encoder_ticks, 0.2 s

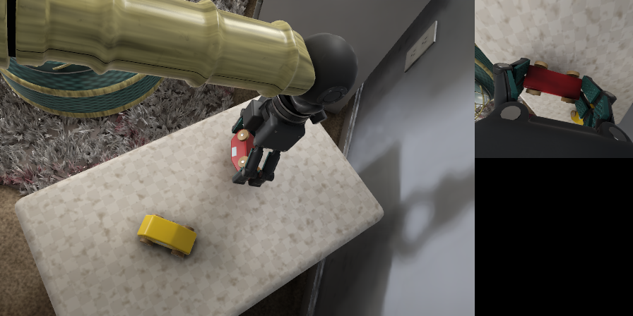R joints 85 4 72 78 87 85 13, 731 151 497, -3 -24 -97, 90 -44 8, 89. Torso joints 380. Camera 919 -65 1054, -30 32 -90, 44 88 17
3013,2094,2865,2940,3032,3011,2190,89,380

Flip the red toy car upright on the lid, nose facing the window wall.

3010,2053,2844,2877,3067,3081,2129,79,380
